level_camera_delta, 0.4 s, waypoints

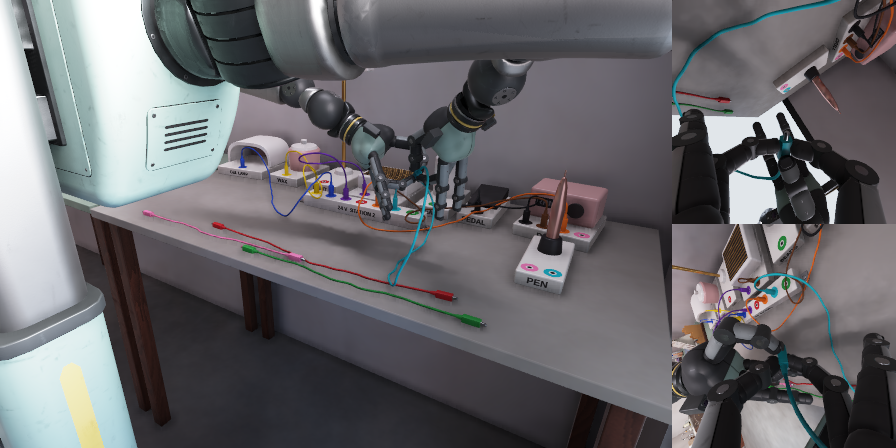R 153 218 766, -30 75 60, 50 65 -57, 4, tips 0 -12 143, 23 91 139, 0 9 146, -23 91 138. L 154 234 779, 75 47 -47, 66 -57 49, 8, tips 0 15 129, 23 -92 138, 0 -11 131, -23 -91 138. Base. Camera 1180, 0 39 92, 100 1 0

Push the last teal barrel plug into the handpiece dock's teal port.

R500500500500500500496t500537474i500491505m500448448r500495503 L500500500500500500504t500502500i500500500m500498500r500499500 B500500500
